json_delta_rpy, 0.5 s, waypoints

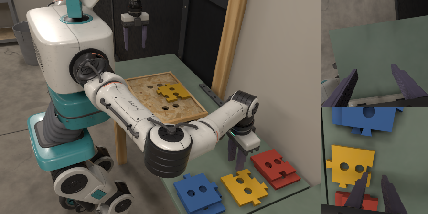R 415 -476 47, 17 -1 -98, 12 99 1, 33. L 422 314 131, 0 0 -100, 99 -11 0, 80. Base. Camera -125 -842 707, 42 68 -60, 87 -50 5

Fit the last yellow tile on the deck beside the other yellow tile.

{"right": {"position": {"x": -3.6, "y": -62.5, "z": -18.0}, "rotation": {"roll": -0.5, "pitch": -1.5, "yaw": 0.0}}, "left": {"position": {"x": 0.0, "y": -0.2, "z": -0.5}, "rotation": {"roll": -0.2, "pitch": -0.2, "yaw": 0.3}}, "base": {"forward": 0.1, "left": 0.0, "turn_left": 0.0}}
